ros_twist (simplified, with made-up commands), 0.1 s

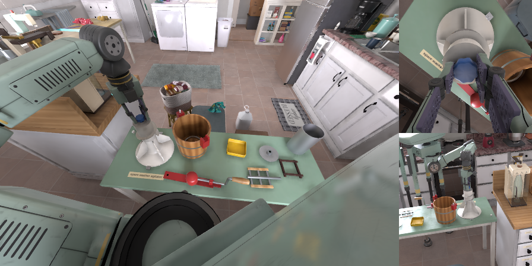R 659 9 858, 0 0 -100, 23 -97 0, 30. Base. Camera 224 -34 1220, 56 -28 -78, -45 -90 0

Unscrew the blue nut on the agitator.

twist: {linear: {x: 0.000, y: 0.000, z: 0.005}, angular: {x: 0.00, y: -0.02, z: 2.10}}
gripper: {position: 0.000}
cmd_vel: {linear: {x: 0.000, y: 0.000}, angular: {z: 0.00}}
